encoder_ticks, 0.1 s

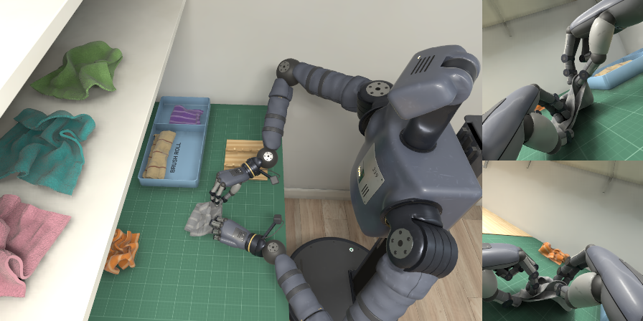R joints 76 46 -119 114 -36 -44 130, 530 -61 862, 43 46 -78, 76 28 59, 0, tips 15 43 123, 23 55 125, 6 54 124, -10 43 56, -22 42 51. L joints 23 30 -66 103 -47 -36 98, 526 -4 803, 56 -43 -71, -73 15 -67, 16, tips 15 -32 124, 24 -63 125, 6 -63 125, -10 -40 66, -21 -39 59. Torso joints 677. Base. Camera 427 546 1840, 3 -63 -78, -100 -5 0
2914,2567,698,3349,1635,1549,3531,0,15,43,123,23,55,125,6,54,124,-10,43,56,-22,42,51,2311,2392,1297,3217,1509,1638,3168,16,15,-32,124,24,-63,125,6,-63,125,-10,-40,66,-21,-39,59,677,0,0,2048

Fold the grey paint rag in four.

2929,2568,687,3363,1644,1541,3530,0,16,50,120,22,51,123,6,50,122,-10,43,56,-22,42,51,2313,2390,1297,3215,1512,1638,3166,17,15,-31,125,24,-63,125,6,-63,125,-10,-40,66,-21,-39,59,676,0,0,2048
